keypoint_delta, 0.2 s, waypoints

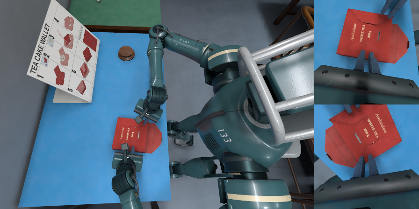R -16 736 225, -25 95 -18, -90 -16 40, 11. L -68 749 97, -1 80 60, 99 10 -12, 11. Base. Camera 798, 6 92 39, 100 -7 0

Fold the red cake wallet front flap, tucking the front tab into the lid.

R515500491501501506506503515 L500508500500502498500502498
